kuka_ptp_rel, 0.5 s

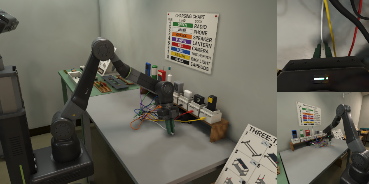R joints 14 36 83 -20 56 79, 553 -247 19, 4 -30 -95, 99 13 -1, 13. Torso joints 279. Base. Camera -68 -1038 610, 44 82 -36, 88 -47 1

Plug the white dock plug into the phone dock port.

PTP_REL {A1 5.49, A2 -0.85, A3 1.10, A4 -0.96, A5 -0.38, A6 1.13}
GRIP(0.2)
